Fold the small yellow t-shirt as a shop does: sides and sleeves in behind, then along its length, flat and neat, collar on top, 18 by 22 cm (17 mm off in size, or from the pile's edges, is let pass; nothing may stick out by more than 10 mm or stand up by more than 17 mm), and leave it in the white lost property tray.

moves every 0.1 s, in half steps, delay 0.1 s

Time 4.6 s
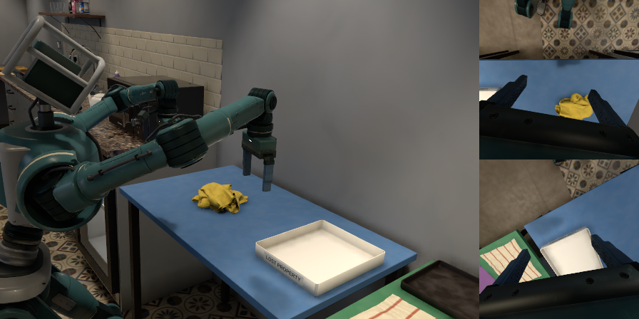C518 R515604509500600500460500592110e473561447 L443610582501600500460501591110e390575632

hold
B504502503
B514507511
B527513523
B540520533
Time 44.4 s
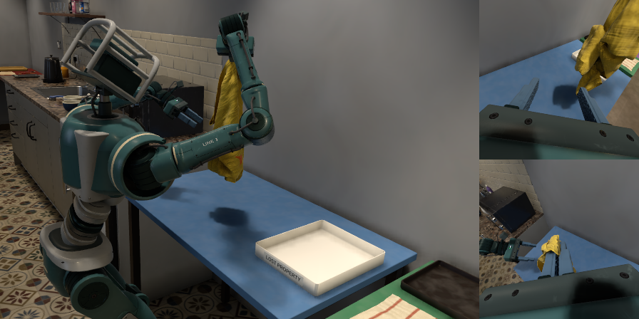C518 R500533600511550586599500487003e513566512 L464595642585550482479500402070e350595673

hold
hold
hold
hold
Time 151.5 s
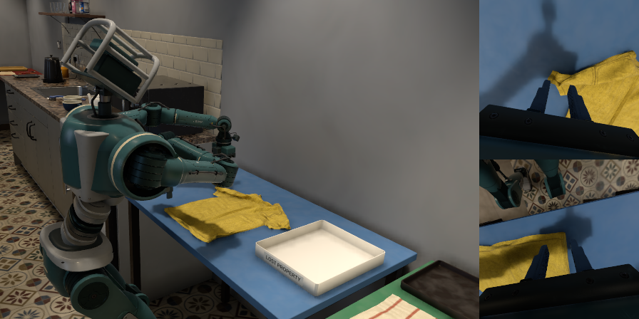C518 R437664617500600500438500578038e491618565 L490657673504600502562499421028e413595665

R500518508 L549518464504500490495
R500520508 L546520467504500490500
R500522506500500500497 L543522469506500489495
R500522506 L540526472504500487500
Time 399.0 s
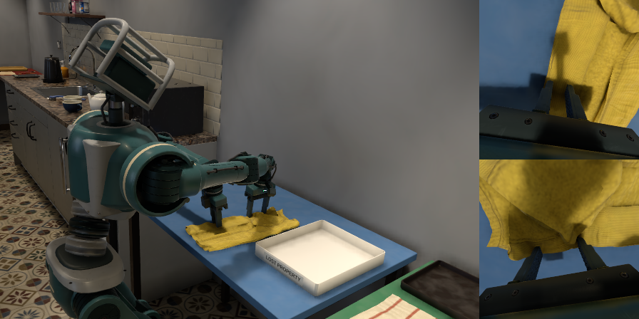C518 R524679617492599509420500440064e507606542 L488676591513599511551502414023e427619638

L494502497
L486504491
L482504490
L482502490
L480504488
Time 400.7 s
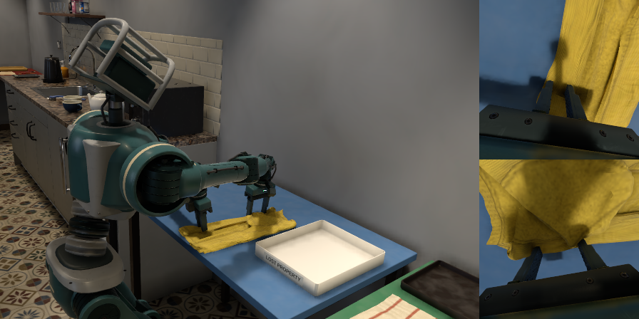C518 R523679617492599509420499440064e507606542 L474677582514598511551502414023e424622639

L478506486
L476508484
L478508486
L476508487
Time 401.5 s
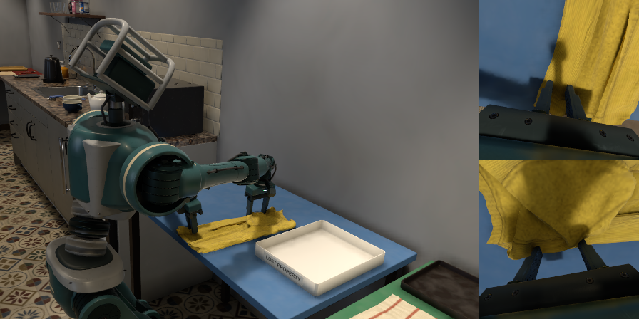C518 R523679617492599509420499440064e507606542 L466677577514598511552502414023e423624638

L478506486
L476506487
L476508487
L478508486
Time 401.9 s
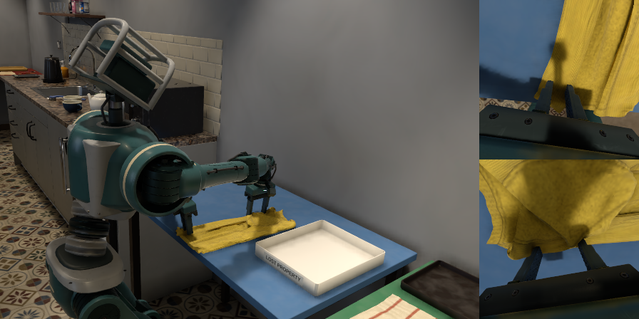C518 R523679617492599509420499440064e507606542 L463677575514598511551502414023e423625637

L478506486
hold
hold
L496508499
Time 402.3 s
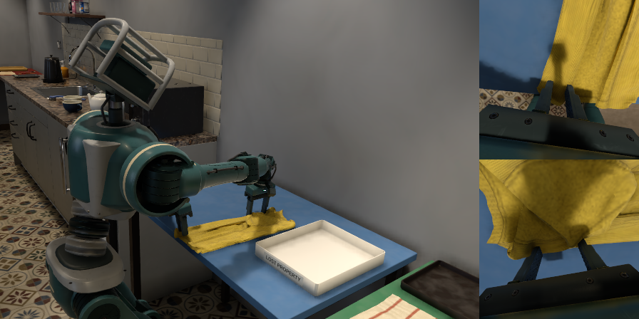C518 R523679617492599509420499440064e507606542 L459677573514598511551502414023e423627637

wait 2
R501504499 L496504499
R501500499 L494500497
R504490499 L492494497497500503500
R503480497 L492486497497498503500
R504472496 L496478499497494503500
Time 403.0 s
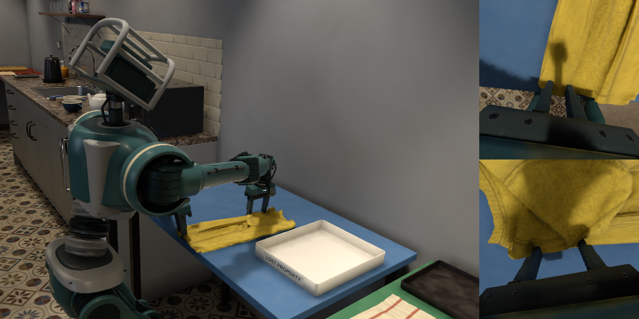C518 R524678617492599509420499440064e508606541 L458677572513599510551502414023e423627637

R504470490499500499497 L499476499496492504503
R509466480499500499497 L501474504496486504500
R509464469497498497500 L504472507496482504505
R510464456497498497500 L508470509496478504500e504474510
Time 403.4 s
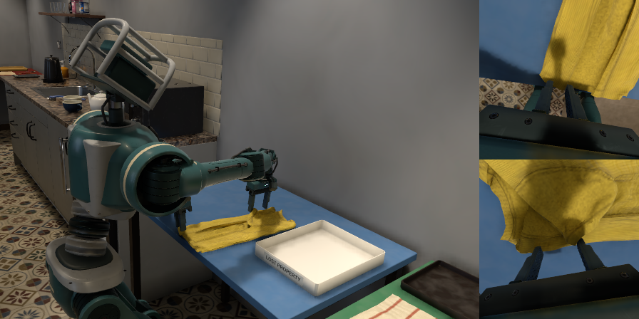C518 R525672615493599509420500440061e512601538 L457672572510599508556501417023e423625637

R512464446496498499497 L511470511493476504507e506460511
R509468441496498499500 L514472511493476504500e501466513
R505474439496498499500 L513476510493474504500
R501480441496498499500e529466449 L511480511494472506500
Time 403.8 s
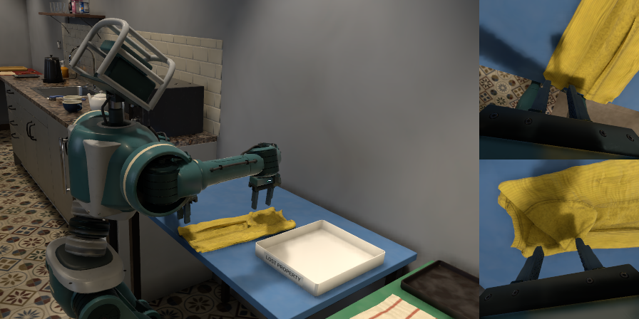C518 R527664604495600506421500439058e521594528 L459666575506600505569499428030e424619640

R497482439494496500497e525468451 L511482511497470506504
R492486438493494501500 L510484510497470506500
R490486435493494501500 L510484510496470507500e501482504
R485488433494496500500 L510486510496468507500e498482507
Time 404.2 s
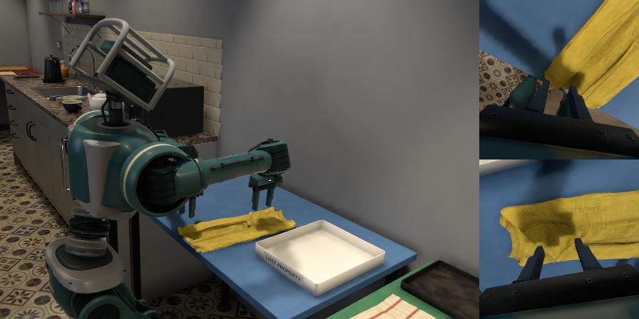C518 R526660592495600503423498437055e526588517 L462661577501600502583500444034e424618640

R481488435496496501497 L510488510497468506504
R475492435494494503500 L508490509497468506500
R470494440493494501500 L508492509496468507500
R464496446493496501500 L508494506496468507500
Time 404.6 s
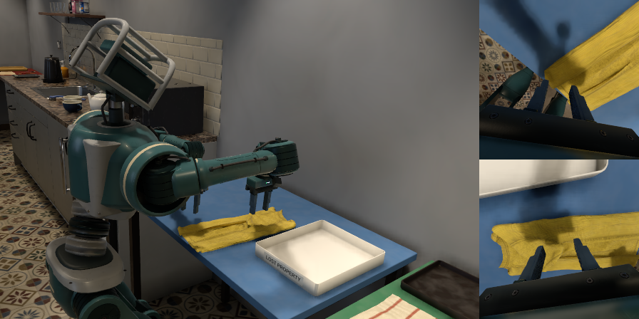C518 R523658578495600499425496434052e530585506 L464659579497600499593503464038e424615641

R460498453493496501497 L507496504497468506503
R455500457494496503500e503490477 L507498504499470504500
R451500461497496503500e502488479 L506500506499470504500
R451502464499498504500e502492482 L504502504500472506500
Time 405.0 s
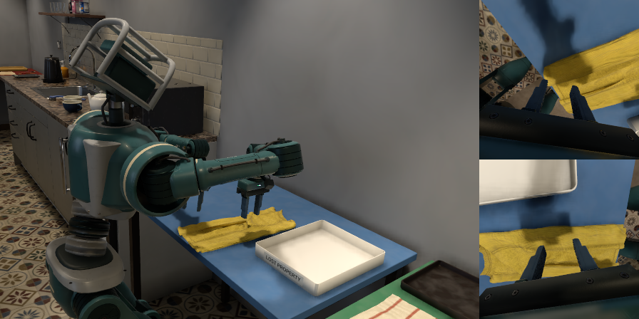C518 R514657568494600495427492432049e532583499 L465658580493600495599506486041e423616641

R452502465499498504500 L506502503500472506500
R455502468497498503500 L504500501501474504500
R454504470497498503497 L504500501501476504503
R455506471497498503500 L504500501501478504500
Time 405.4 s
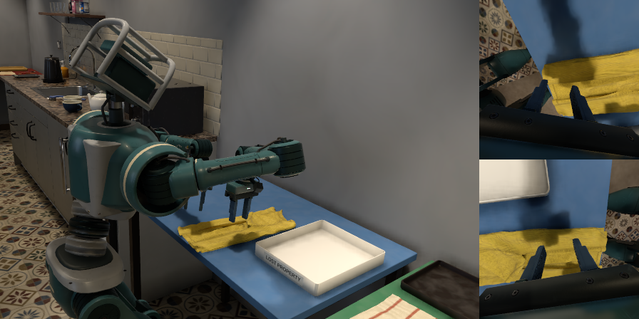C518 R505658560492599494428490431049e532581496 L466658581490599493599510506041e423617641

R457506473499498504500 L504500501500480503500
R462506478499500504500 L503500500500482503500
R466504483497500503500 L503500500500484503500
R472504485e499494504 L501500499500486503500
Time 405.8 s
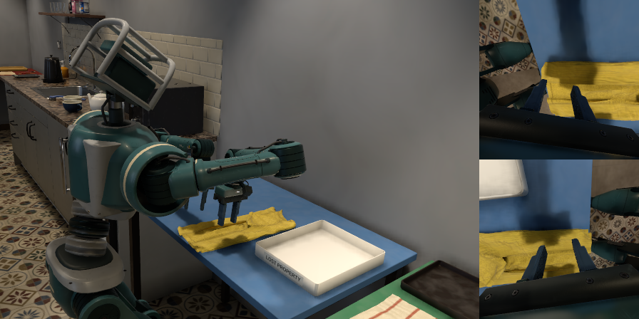C518 R496659555490599492429487431046e532582494 L467658581489599492597513521044e423617641

R478504488499498501500e499494504 L501500499500490503500
R485502490 L500500500501494501500
R489502494 L500500500500496500500
R494502497
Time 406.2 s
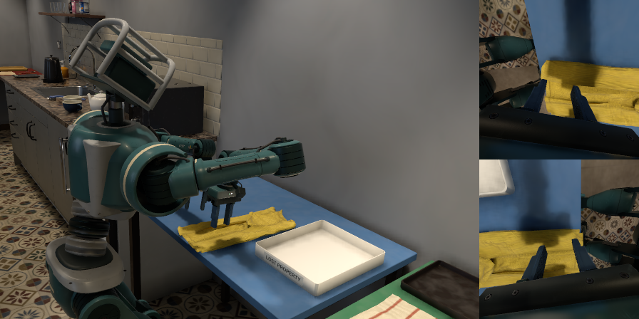C518 R491659552489599491430486430046e532581495 L467658581488599491595514528044e424617640

hold
hold
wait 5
R500502500 L499500501
R497504500500502500497 L497500503
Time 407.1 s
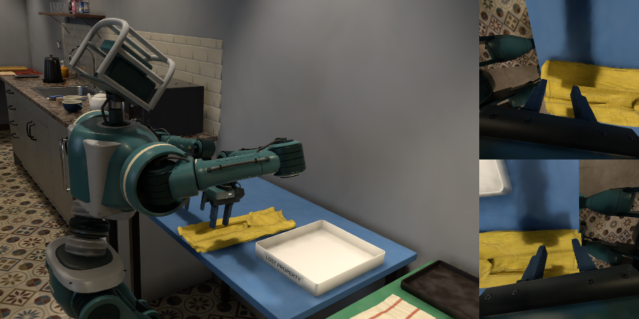C518 R490660552489599491430486430046e532581495 L467658581488599491595514529044e424617640

R496506499501502499500 L493500504501500499500
R493506498501502499500 L490502507
R493510498501504499500 L486504511503500497500
R490512498501506496500 L484504513503500497500
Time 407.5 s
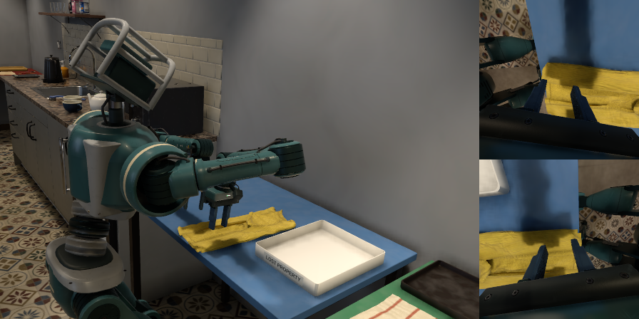C518 R489661552490599492429487431043e532582495 L466658582489599492595513529044e422617641

R490514498501506496500 L484506515503500497500
R487514498503506497497 L484506515503500497497
R487518498504508496500 L481510515501500496500
R487520498503508494496 L481512515503500494500
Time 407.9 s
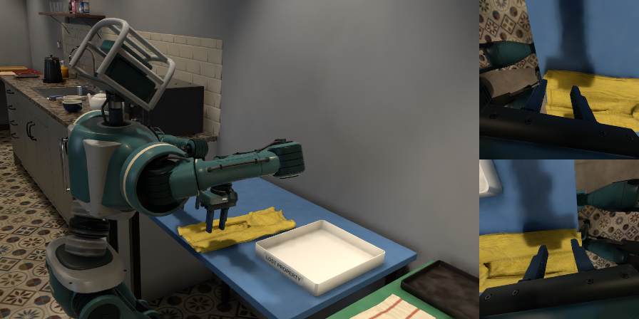C518 R487664551492600494425490434040e532583497 L462659585491599494595510530041e418617643

R487522498503508494500 L483514514504498496500
R490522498504508496500 L486514511504498496500
R493522498504508496500 L489518508504500496500
R492522500503508494500 L490520507504502496497
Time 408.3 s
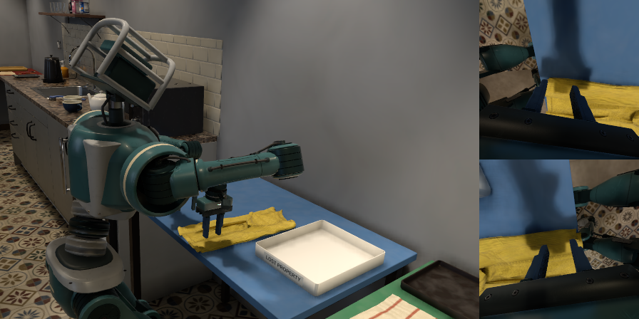C518 R485669551496600497421495439038e532584499 L459662588495600496595506531041e412618645

R492526500501506496500e498506516 L494528506501502496500
R492528500503504497497 L496534504501502496500
R493526498503504497497 L496538504503502497500
R492524500501504499500 L494534503504502496500
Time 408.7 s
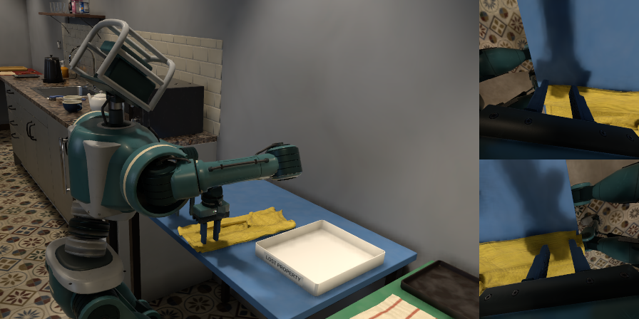C518 R483674551499600499419498442035e531586502 L458668589498600498596503530038e409621646

R494520500501504499500 L496528501
R499514501501504499500 L500520497503500497497
R500508500 L506512489501500499497
R501506499 L512508478e524502490
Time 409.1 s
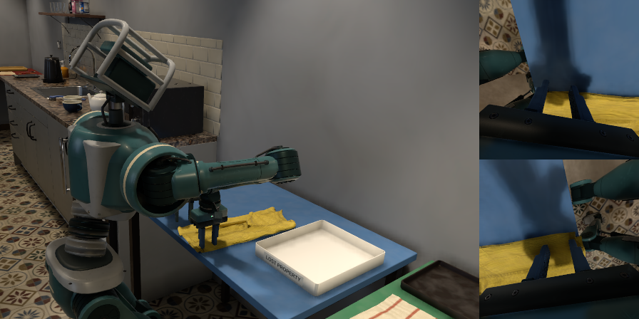C518 R482678551500600500417500445035e531589504 L457674589500600501596500529035e407623645

R501504499 L515504472
R500504500 L516504473
L513506476
L510504482
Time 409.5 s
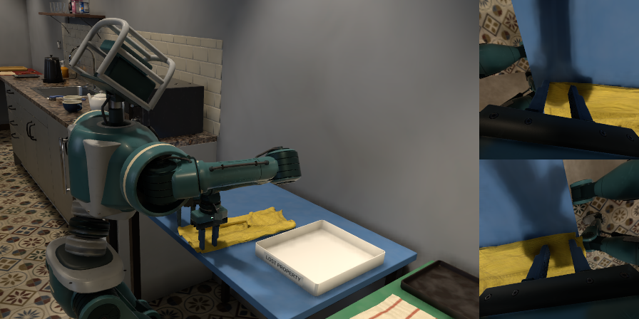C518 R482679551500600500417500444035e531590504 L460675583500600500596500529035e413624643

L510504485
L510504485
L507504487
L504502490
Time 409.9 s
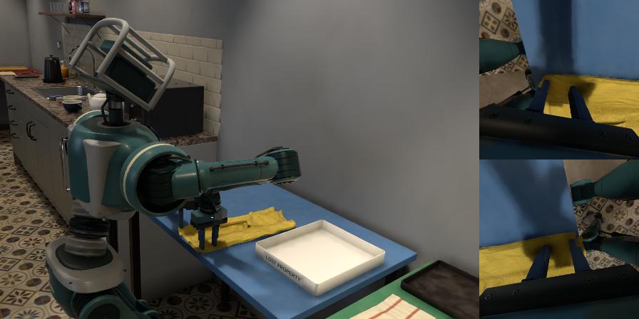C518 R482678551500600500417500445035e531590505 L462676580500600500596500529035e417626640

L504502493
hold
hold
L500500500
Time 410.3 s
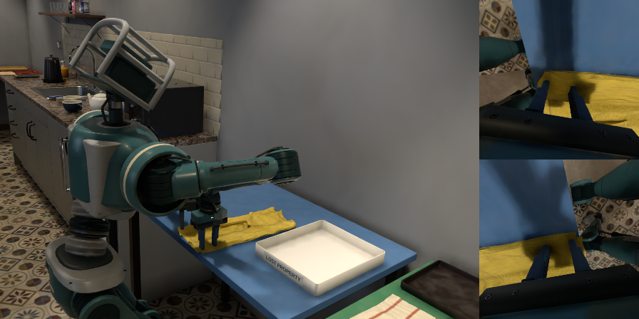C518 R482678551500600500417500445035e531590505 L463676579500600500596500529035e419626639

hold
hold
R500502500
R500504500
hold
hold
R500504500
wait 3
L501502499
L503502497500500500493
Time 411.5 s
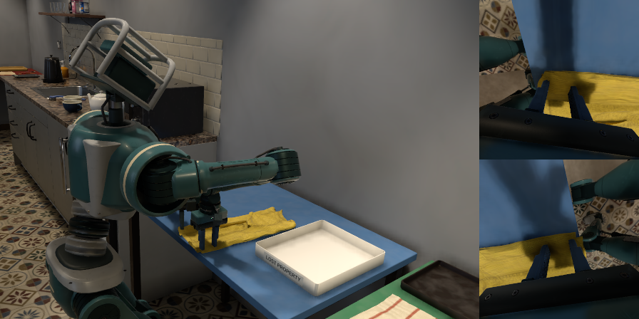C518 R482679551500600500417500444035e531590505 L463676579500600500596500529035e419626639

L503502497
hold
L500502500500500500504
hold
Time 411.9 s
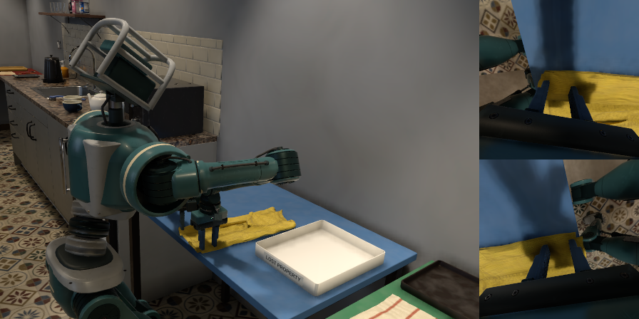C518 R482679551500600500417500444035e531590505 L463676578500600500596500529034e419627639

L500500500
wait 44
L500500500500500500492
hold
hold
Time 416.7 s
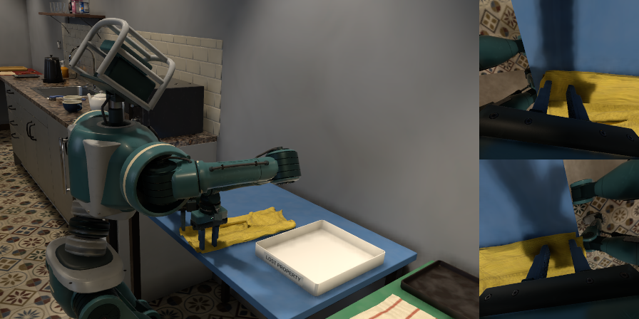C518 R482679551500600500417500444035e531590505 L463676578500600500596500529023e419627639

hold
L500500500500500500493
hold
hold
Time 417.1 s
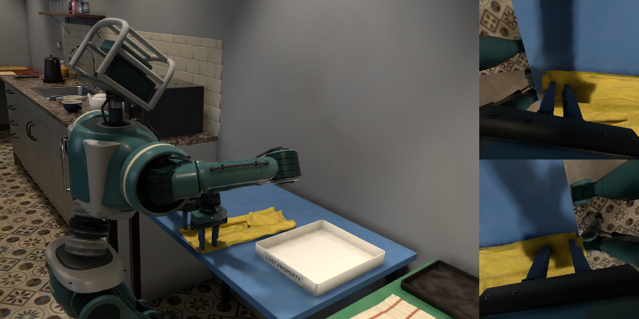C518 R482679551500600500417500444035e531590505 L463676578500600500596500529014e419627639

hold
L500500500500500500494
hold
hold
hold
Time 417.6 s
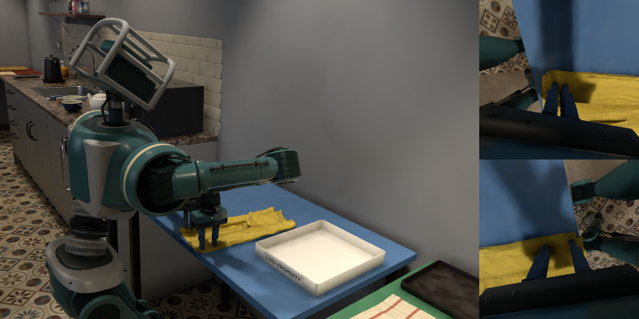C518 R482679551500600500417500444035e531590505 L463676578500600500596500529006e419627639

L500500500500500500495
hold
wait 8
L501498499
L501494499
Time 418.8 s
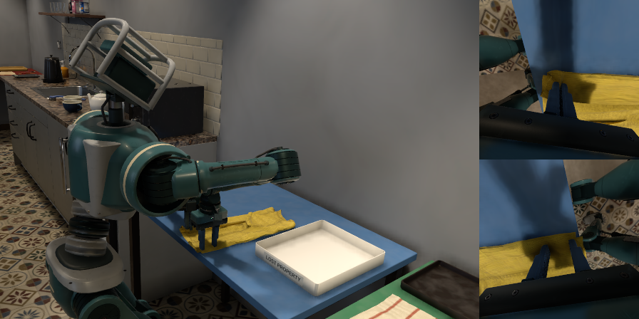C518 R482679551500600500417500444035e531590505 L463676578500600500596500529002e419627639

L503490497
L504490496
L507490493
L507492493
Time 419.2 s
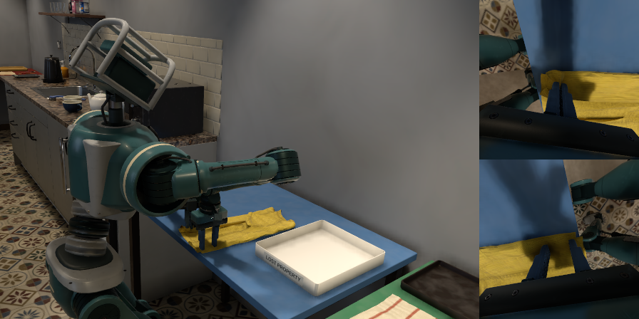C518 R482679551500600500417500444035e531590505 L464675578500600500596500529002e420626639

L507494493
L506496494
hold
hold
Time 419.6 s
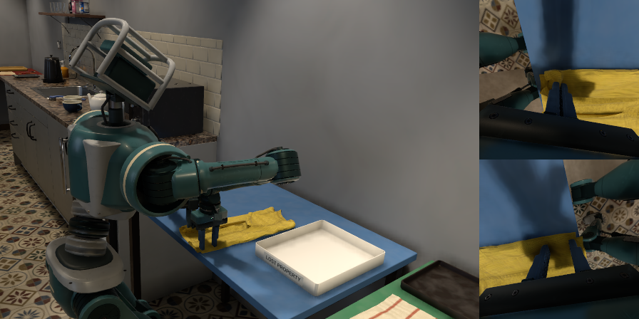C518 R482679551500600500417500444035e531590505 L465673576500600500596500529002e422626638

hold
hold
L504504496
L506508492
L506514492
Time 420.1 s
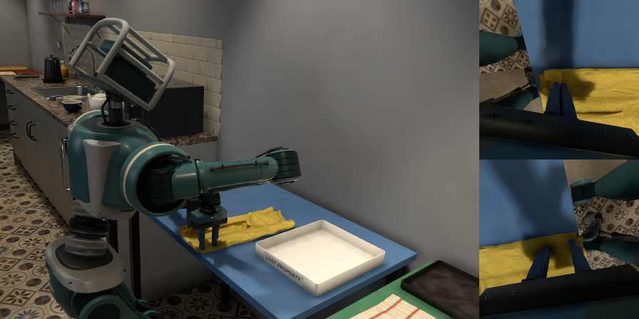C518 R482679551500600500417500444035e531590505 L466674575500600500596500529002e423626637

L503516494500500500510
L500514497
L499508499500500500520
L499504499
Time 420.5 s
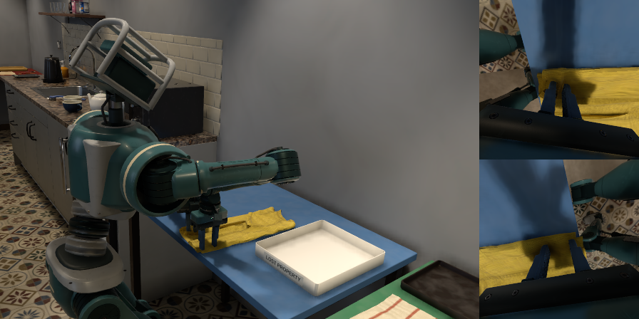C518 R482679551500600500417500444035e531590505 L466676574500600500596500529016e424627636

L499502499500500500515
hold
hold
L500500500
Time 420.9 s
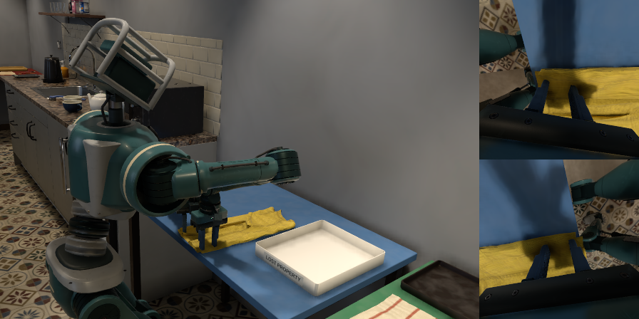C518 R482679551500600500417500444035e531590505 L466677574500600500596500529036e424628636

hold
L500494500
L500488500
L497486506
L493488510
L491498511
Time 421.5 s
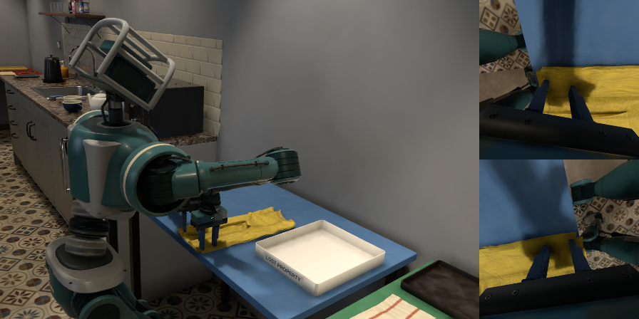C518 R482679551500600500417500444035e531590505 L466675574500600500596500529036e424627636

L493506510
L496514504
L497518503
L500514500
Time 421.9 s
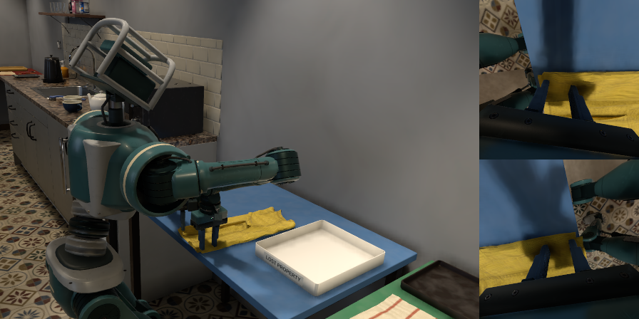C518 R482679551500600500417500444035e531590505 L464675576500600500596500529036e421627638

L501508501
hold
hold
hold
R500504500500500500494 L500502500500500500495
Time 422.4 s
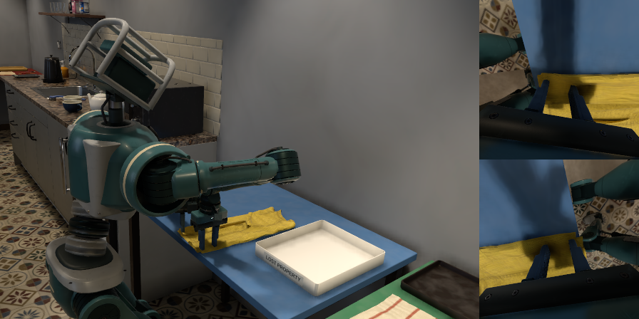C518 R482679551500600500417500444035e531590505 L464677576500600500596500529036e421628638

hold
L500504500
hold
R500504500499500501494 L500504500500500500493
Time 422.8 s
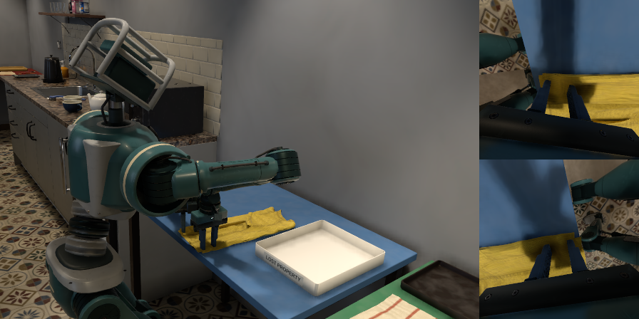C518 R482679551500600501417500444029e531590505 L464677576500600500596500529031e421628638

hold
hold
hold
R500506500500500500494 L500504500500500500494
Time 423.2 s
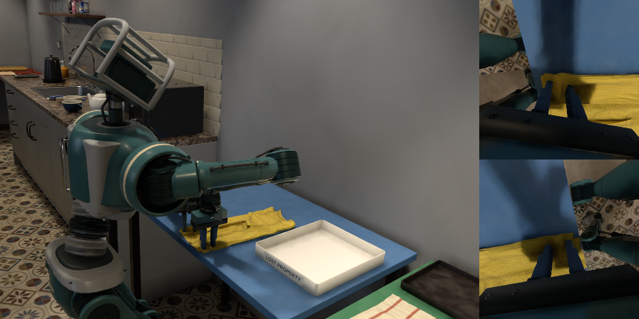C518 R482679551499600500417499444024e531590505 L464677576500600500596500529024e421628638

hold
R501504499
hold
R500504500499500499493 L501504501500500500493
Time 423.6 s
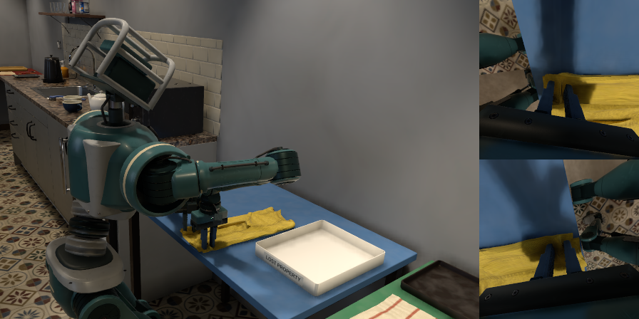C518 R482679551499600500417500444018e531590505 L464677576500600500596500529019e421628638

hold
R500504500500500500500
hold
R501506499500500500496 L500504500500500500496
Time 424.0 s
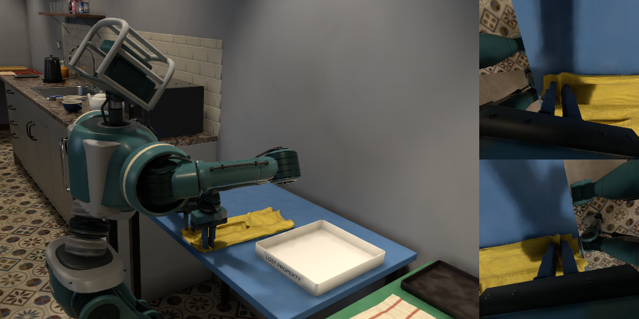C518 R482679551500600500417500444012e531590505 L464677576500600500596500529012e421628638

hold
R500504500
hold
L500506500500500500495
hold
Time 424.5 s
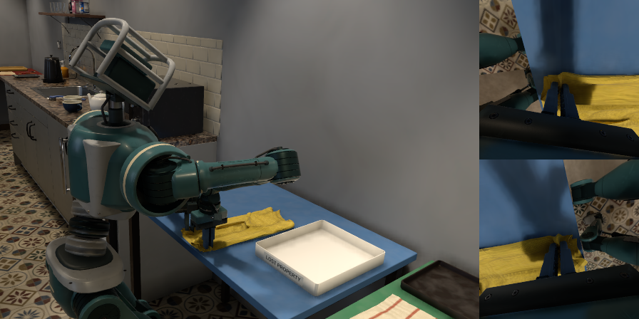C518 R482679551500600500417500444006e531590505 L464677576500600500596500529003e421628638

L499504501
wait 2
L500504500
R501506499
hold
R501504499
hold
L500506500
R500504500500500500495
